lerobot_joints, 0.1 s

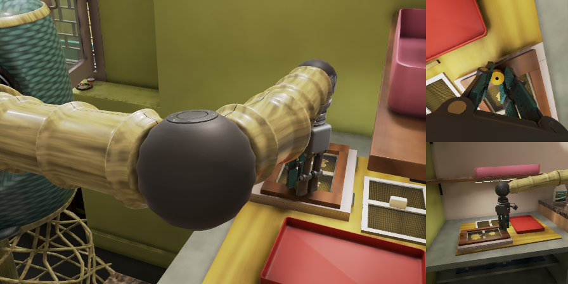R joints 102 43 77 108 97 83 -141, 709 -141 74, 0 0 -100, -42 91 0, 23. Torso joints 534. Camera 456 -902 564, 7 89 -45, 100 -7 0
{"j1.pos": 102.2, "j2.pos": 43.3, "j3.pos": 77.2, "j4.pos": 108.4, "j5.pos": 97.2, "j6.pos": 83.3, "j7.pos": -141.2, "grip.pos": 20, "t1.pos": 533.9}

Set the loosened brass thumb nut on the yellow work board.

{"j1.pos": 103.1, "j2.pos": 43.6, "j3.pos": 77.5, "j4.pos": 108.9, "j5.pos": 98.0, "j6.pos": 84.0, "j7.pos": -140.0, "grip.pos": 12, "t1.pos": 533.9}
